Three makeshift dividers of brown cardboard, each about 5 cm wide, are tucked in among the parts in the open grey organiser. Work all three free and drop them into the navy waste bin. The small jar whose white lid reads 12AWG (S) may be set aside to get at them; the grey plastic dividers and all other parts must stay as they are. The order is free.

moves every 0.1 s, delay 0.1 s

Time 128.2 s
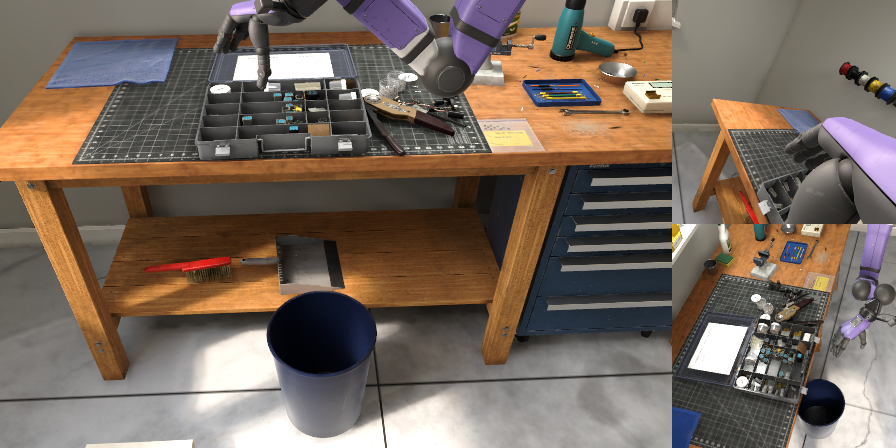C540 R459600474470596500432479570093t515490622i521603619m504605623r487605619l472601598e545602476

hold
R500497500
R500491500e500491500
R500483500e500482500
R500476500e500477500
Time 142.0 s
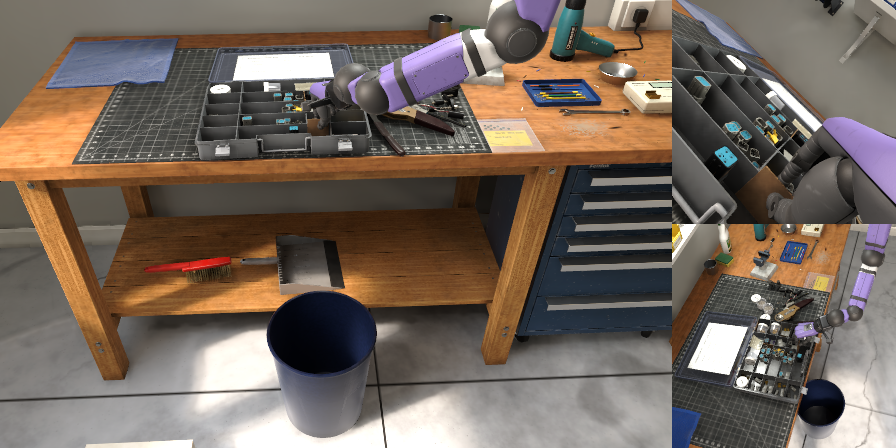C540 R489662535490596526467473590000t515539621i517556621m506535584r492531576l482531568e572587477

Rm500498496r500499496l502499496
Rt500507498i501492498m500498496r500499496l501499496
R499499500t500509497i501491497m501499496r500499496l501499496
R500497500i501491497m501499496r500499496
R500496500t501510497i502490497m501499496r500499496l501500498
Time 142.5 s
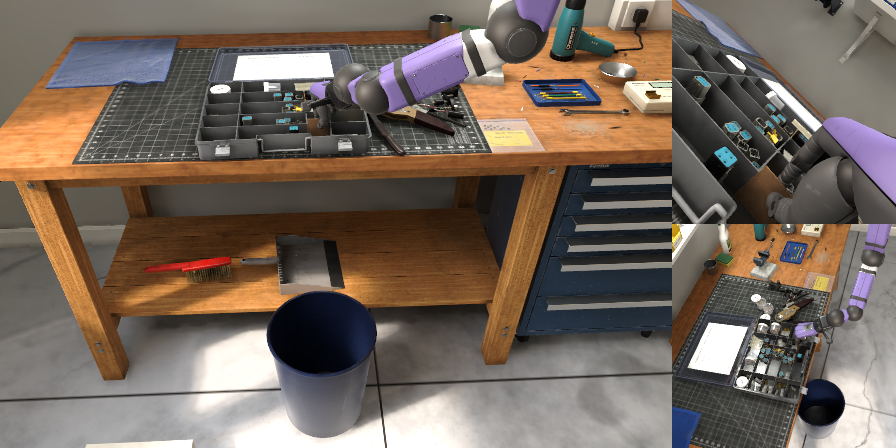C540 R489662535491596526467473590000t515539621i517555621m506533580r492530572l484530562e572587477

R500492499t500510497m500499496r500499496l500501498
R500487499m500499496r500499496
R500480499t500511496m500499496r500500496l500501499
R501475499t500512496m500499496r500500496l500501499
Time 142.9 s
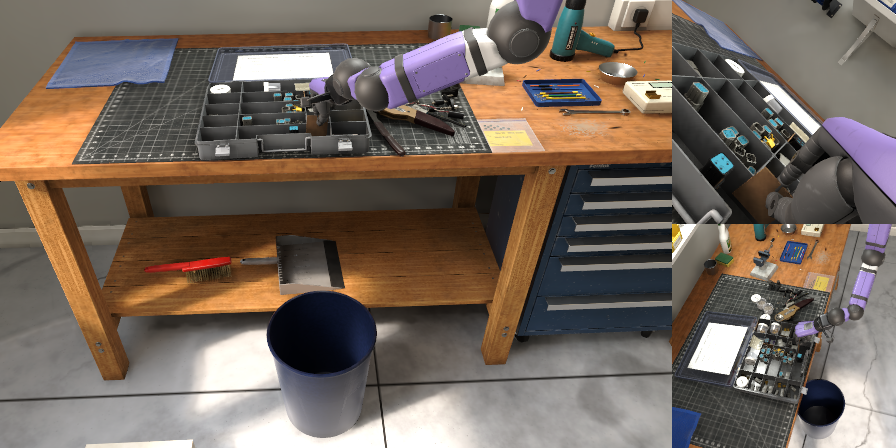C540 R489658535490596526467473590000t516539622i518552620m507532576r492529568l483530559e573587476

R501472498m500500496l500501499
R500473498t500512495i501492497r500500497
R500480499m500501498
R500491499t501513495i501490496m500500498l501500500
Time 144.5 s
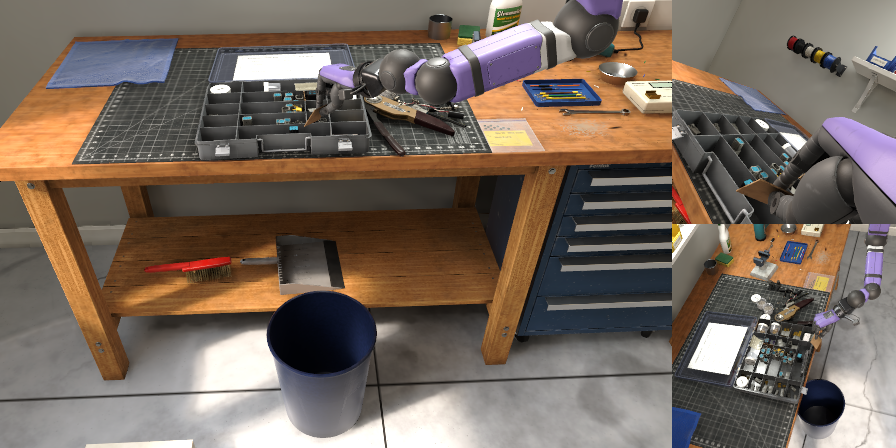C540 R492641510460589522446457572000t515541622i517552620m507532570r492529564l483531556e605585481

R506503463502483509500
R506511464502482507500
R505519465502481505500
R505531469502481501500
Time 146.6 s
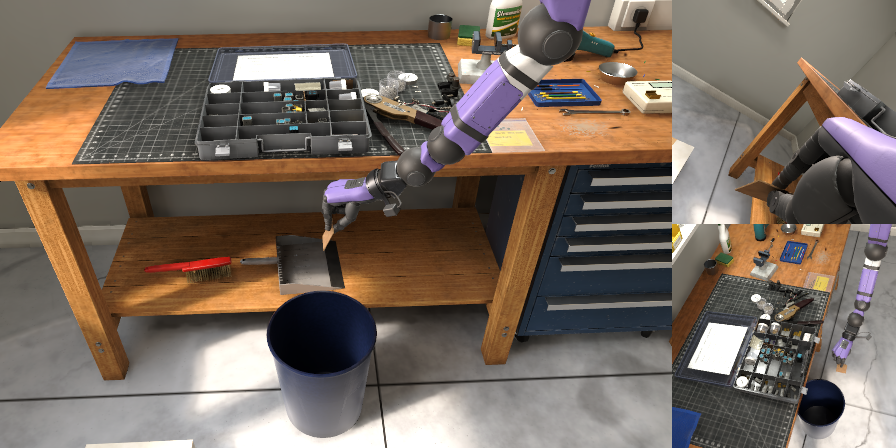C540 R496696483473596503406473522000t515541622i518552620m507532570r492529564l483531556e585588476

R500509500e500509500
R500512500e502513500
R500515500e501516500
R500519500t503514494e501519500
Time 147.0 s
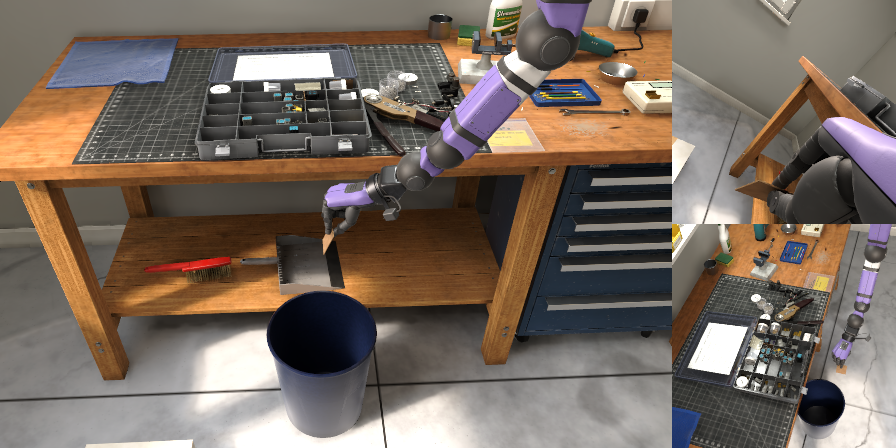C540 R496700483473596503406473522000t515541622i518552620m507532570r492529564l483531556e585593476

R500522500e499521500
R500525500e496522500
R500527500e492522500
R500525500t504515494i500491497e495522500
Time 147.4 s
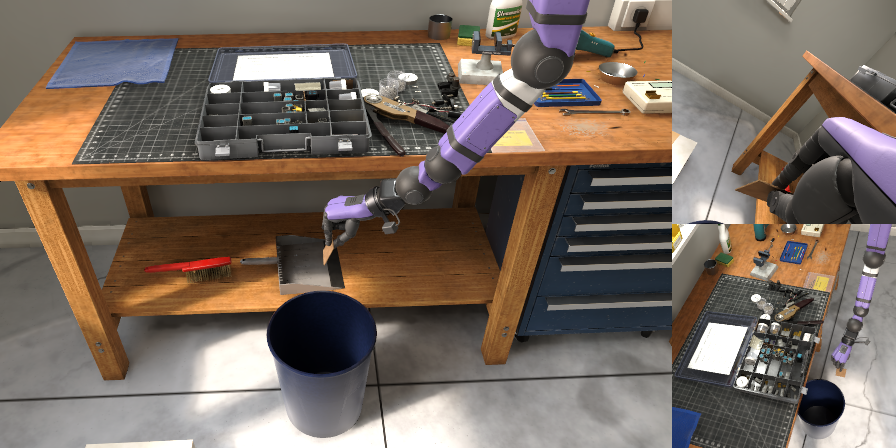C540 R496709483473596503406473522000t515541622i518552620m507532570r492529564l483531556e584599476

R499522500e498522500
R500521500e501522500
R500521500e501522500
R500522499e500522500
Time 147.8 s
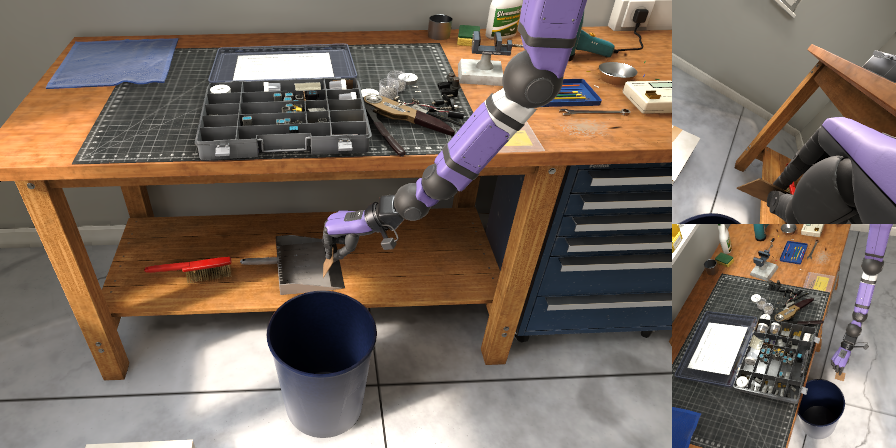C540 R496719483473596503406473522000t515541622i517552620m507532570r492529564l483531556e583608476

R500522500e499522500
R500521500e500521500
R500520500e502521500
R500521499e500522500
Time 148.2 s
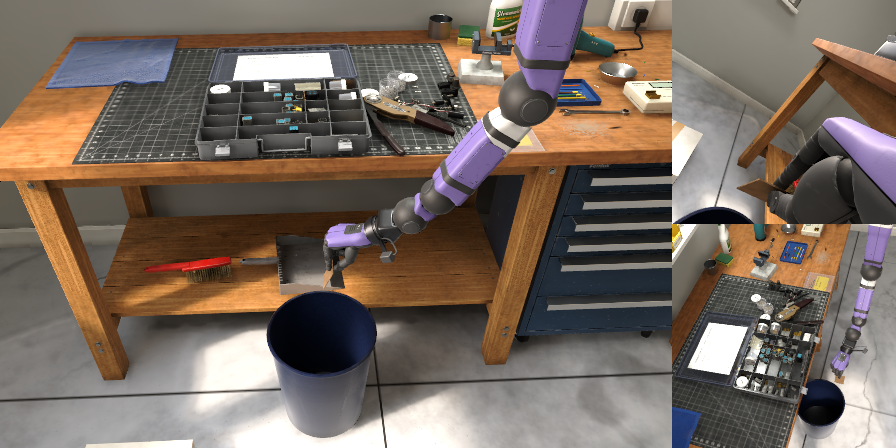C540 R496728483473596503406473522000t515541622i517552620m507532570r492529564l483531556e583617476

R500522500e500522500
R500521500e501522500
R500522500e500522500
R500522500e500522500
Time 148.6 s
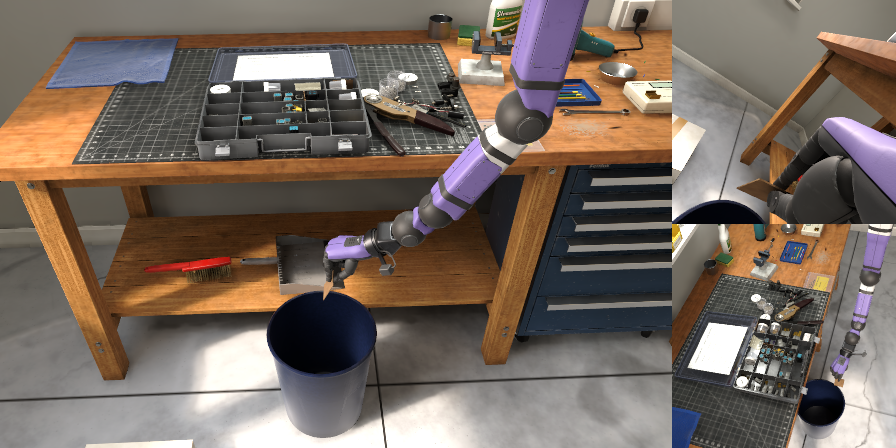C540 R496738483473596502406473522000t515541622i517552620m507532570r492529564l483531556e583629476

R499521501e501522500
R500522500e500522500
R501522500e500522500
R500521500e501522500
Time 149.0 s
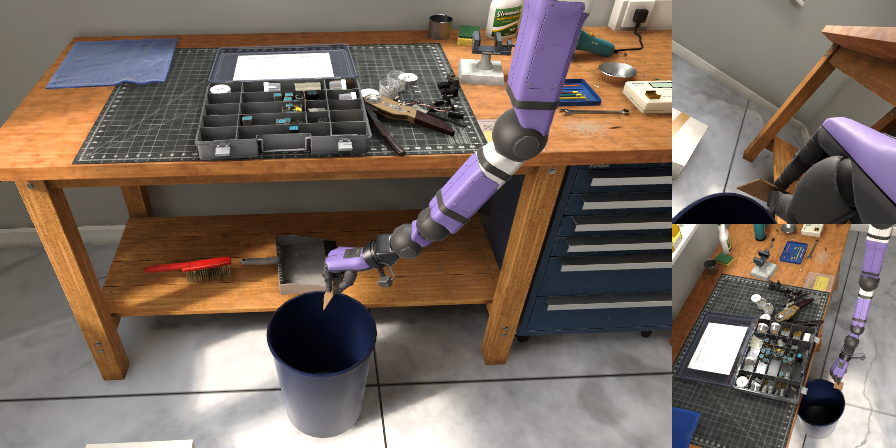C540 R496746483473596503406473522000t515541622i517552620m507532570r492529564l483531556e583636476

R500522500e500522500
R501522500e500522500
R500520500e501521500
R500521500e499521500
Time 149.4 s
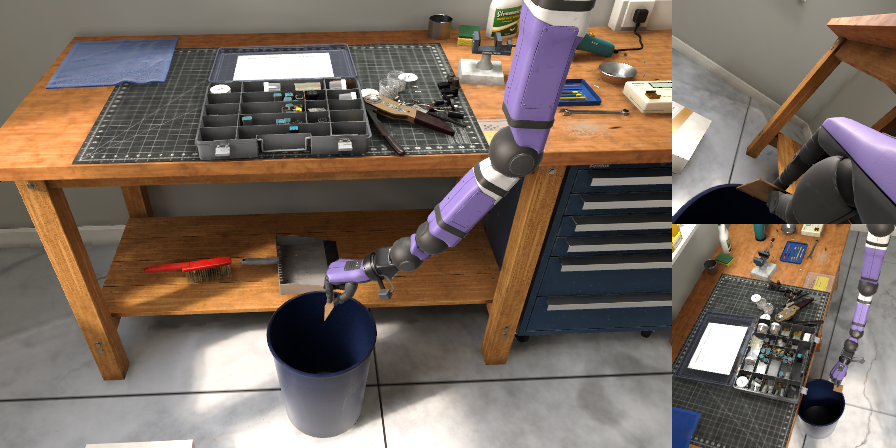C540 R496755483473596502406473522000t515541622i517552620m507532570r492529564l483531556e583645476

R500521500e500521500
R499521500e500522500
R500521500e500522500
R500522500e499521500
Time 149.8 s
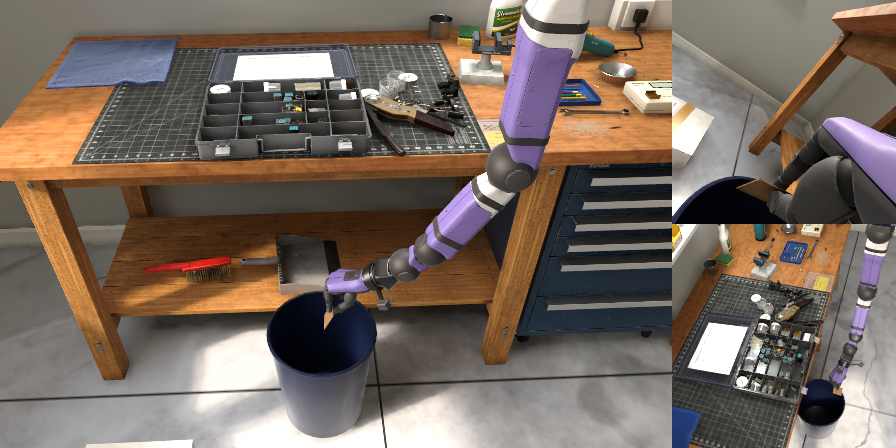C540 R496763483473596503406473522000t515541622i517552620m507532570r492529564l483531556e583653476

R500521500e500521500
R500520500e502521500
R501521500e502521500
R500522500e499522500
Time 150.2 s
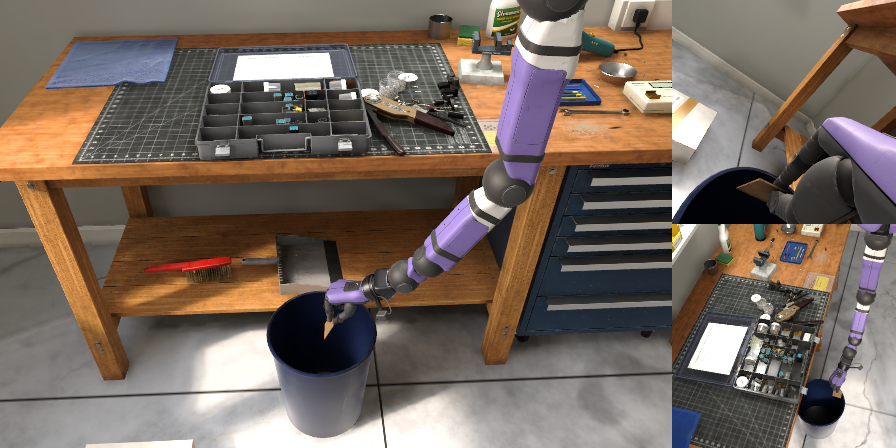C540 R496772483473596503406473522000t515541622i517552620m507532570r492529564l483531556e583662476

R499522500e499522500
R499522500t503515493i501492497e500522500
R500522500e501522500
R501520500e503522500
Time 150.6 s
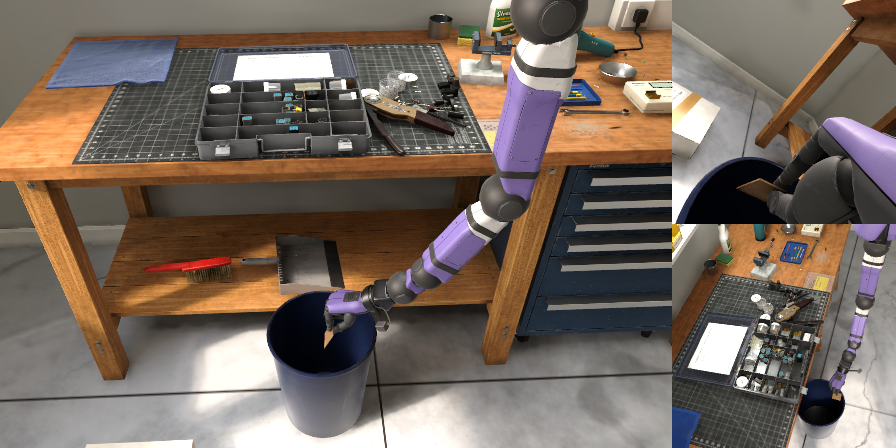C540 R496781483473596503406473522000t515541622i517552620m507532570r492529564l483531556e583671476

R500517500e507521500
R500514500e508519500
R500510500e505514500
R500506500e501507500
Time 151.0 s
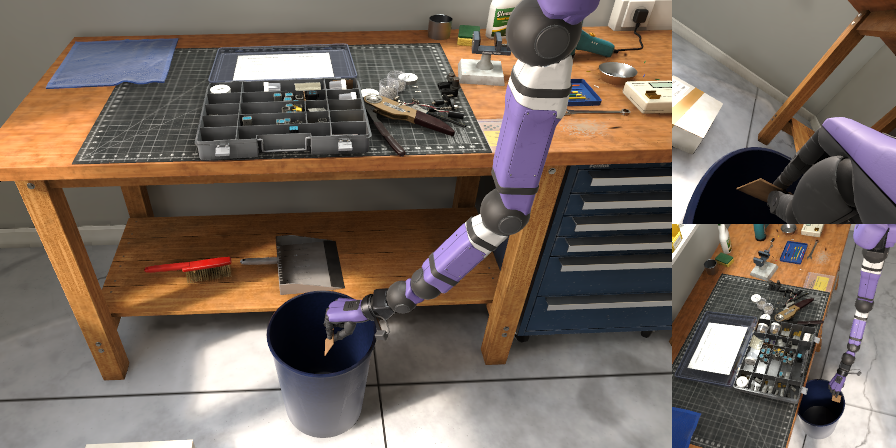C540 R496789483473596503406473522000t515541622i517552620m507532570r492529564l483531556e586681476

R500503500
hold
hold
hold
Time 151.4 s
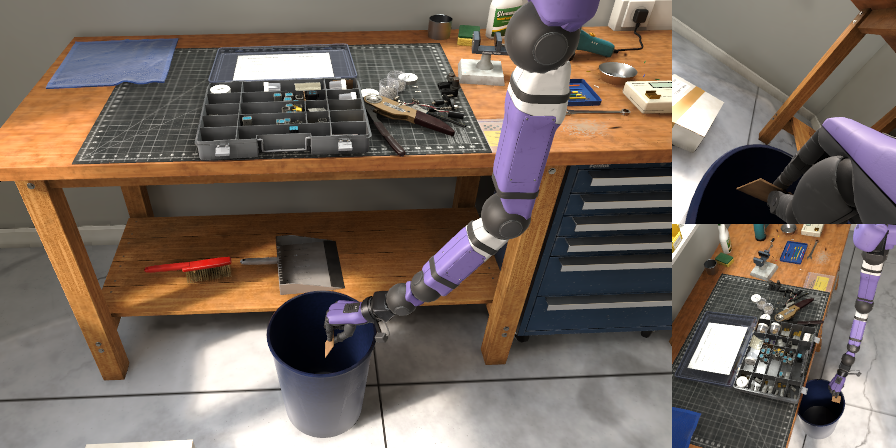C540 R496790483473596503406473522000t515541622i517552620m507532570r492529564l483531556e585682476

R499504505499503498500
R498508512499506496500
R496512519498509494500
R496514523498511492500
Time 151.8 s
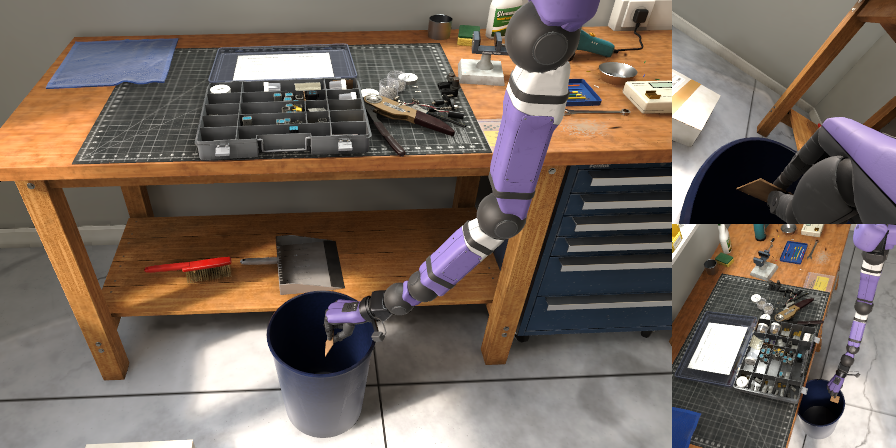C540 R496793488477597503407478529000t515541622i517552620m507532570r492529564l483531556e581682476

R496516524498512491500
R496515523498512491500
R496512518498510493500
R497508513499507495500
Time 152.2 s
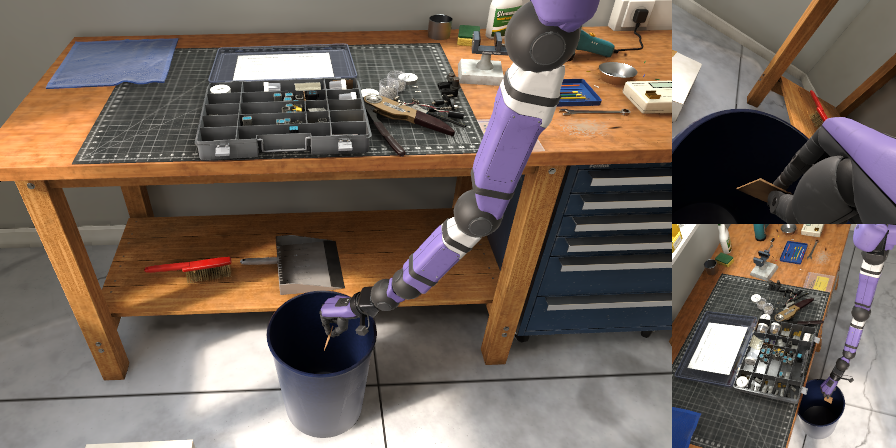C540 R494799497489599502411489545000t515541622i517552620m507532570r492529564l483531556e568681477

R500505507
R501502502500501499500
R501500500
hold
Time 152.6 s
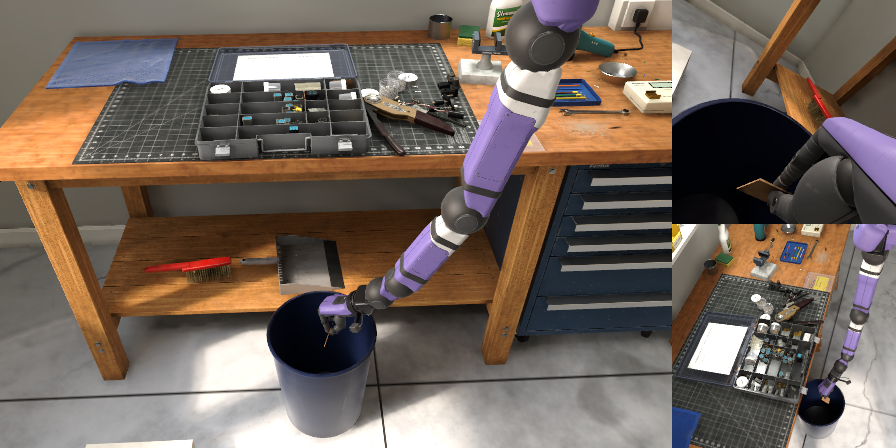C540 R495800498491600502412492547000t515541622i517552620m507532570r492529564l483531556e565680478

hold
Rt502511495i501494498
Rt501504498i500498499
Rt500499500i500501500r500500499
Rt500498500i499502501r500500499
Rt500497500i499503501r499500500
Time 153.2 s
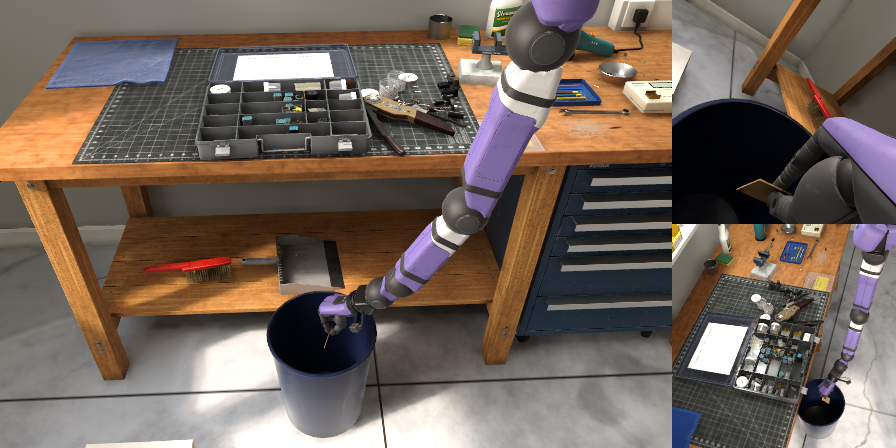C540 R495800498491600502412492547000t514540622i517553620m507532570r492529564l483531556e565680478

Rt500496500i499504501r499500500
Rt501493500i499508502m500501508r500500503l500500506
Rt501496500m500502509r500502509l500500505
Rm499503510l500501509
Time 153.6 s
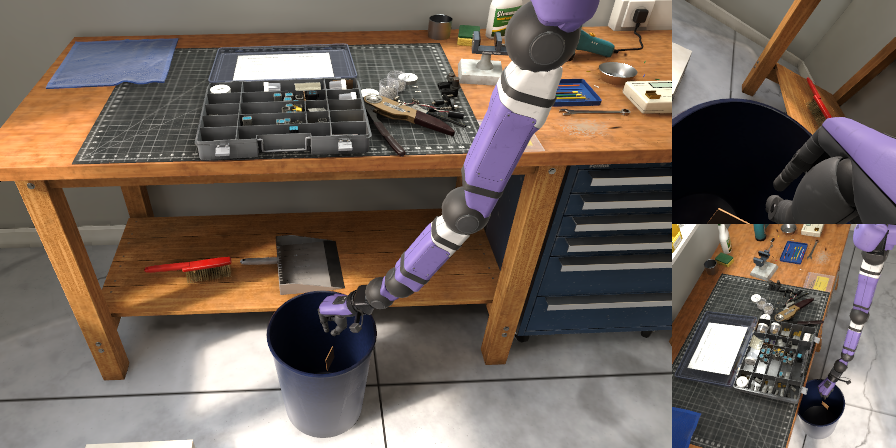C540 R495800498491600502412492547000t515534622i516560622m507533574r492529567l483531559e565680478

Ri500501500m499503509r499501505l500500505
Rm500502507r499501506l499501507
Rm500501506r499501503l500500502
Rr500501503l500501502
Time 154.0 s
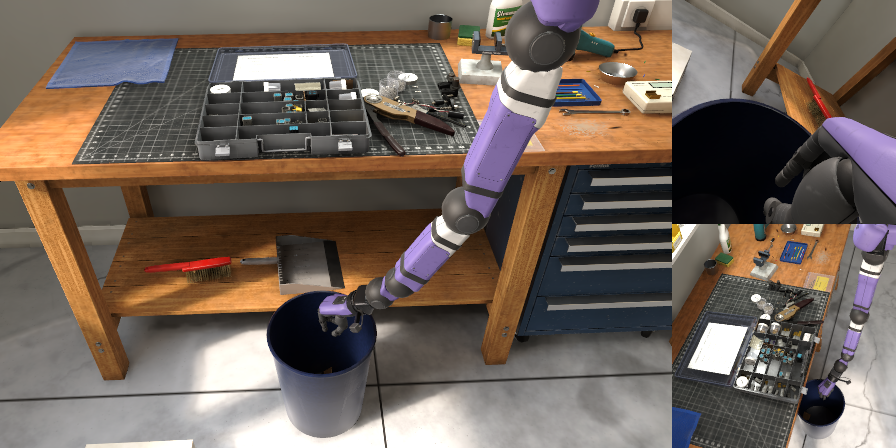C540 R495800498491600502412492547000t515533622i516562622m506536583r492530574l482531566e565680478

Rl500501502
hold
Rr500500501l500501503
hold
R500498500e500498500
R500493500l500500501e500493500
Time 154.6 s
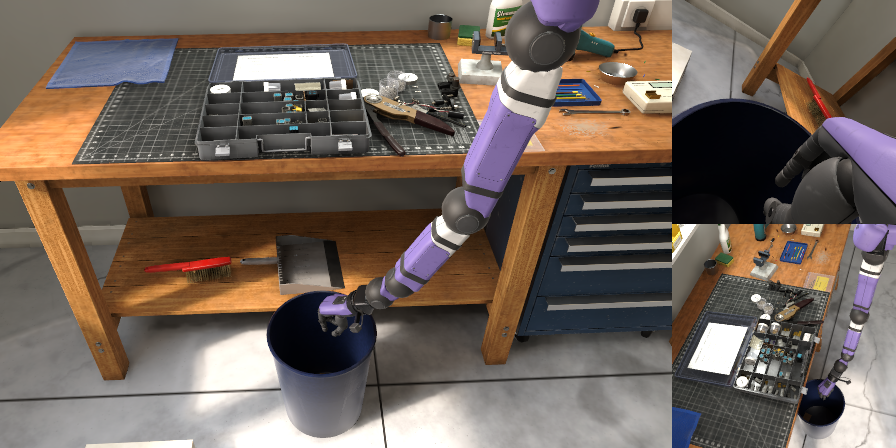C540 R494800498491600502412492547001t515533622i516562622m506536587r491531578l482533570e565680478

R500487500e499486500
R500481500e501481500
R500476500e507480499
R500472500e513480499
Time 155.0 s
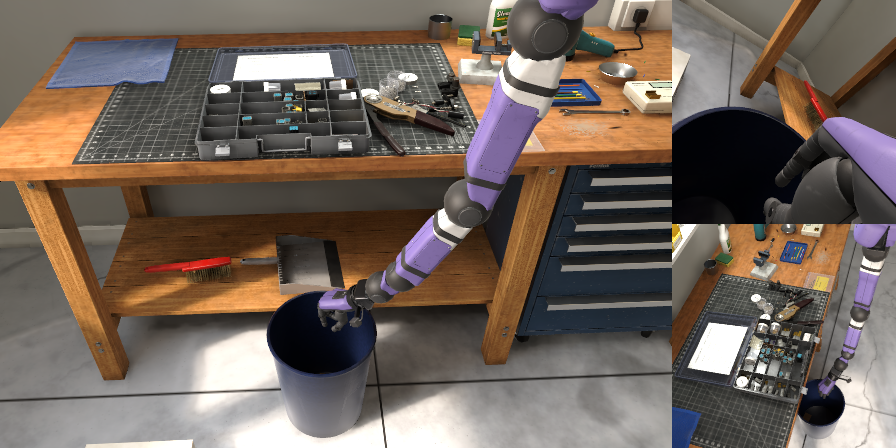C540 R494794498491600502412492547001t515533622i516562622m506536587r491531579l482532570e566676478

R501475500e507479499
R500477500e503479500
R499479500e499479500
R500479500e500479500
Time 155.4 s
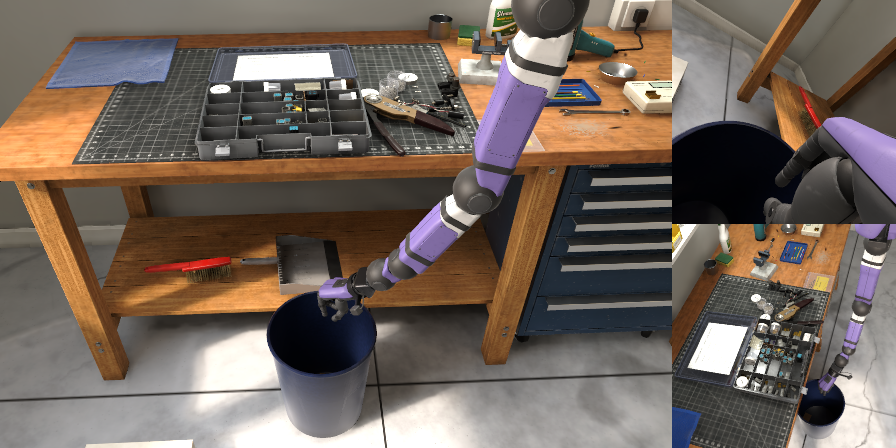C540 R494782498491600502412491547001t515533622i516562622m506536587r491531579l482532570e569665477

R501480500e498478500
R500479500e498478500
R499479500e498478500
R500478500e500479500
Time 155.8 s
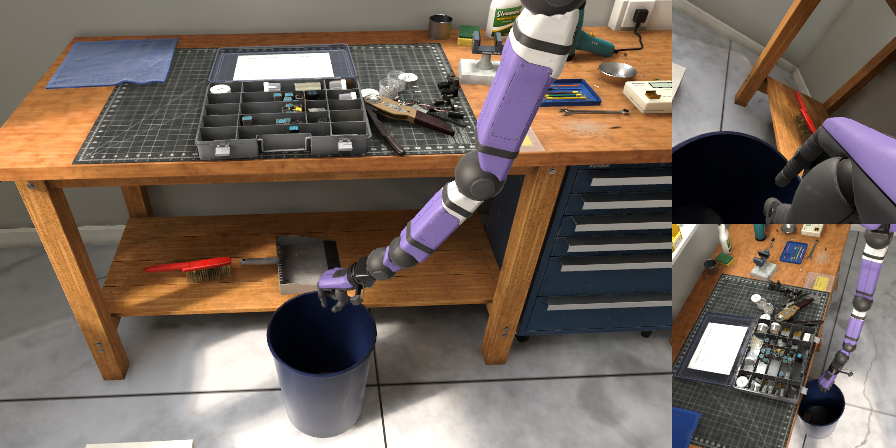C540 R495774498491600502412492547001t515533622i516562622m506536587r491531579l482532570e569656477

R500477500e502479500
R500478500e499478500
R500479500e499478500
R500479500e500479500
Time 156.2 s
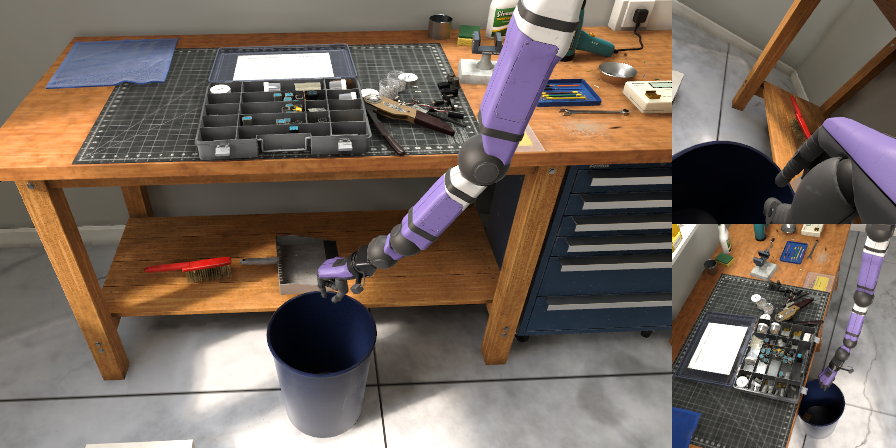C540 R495765498491600502412492547001t515533622i516562622m506536587r491531579l482532570e569649477

R500479500e500479500
R500481500e495478501
R500485500e484476502
R500491500e487483502
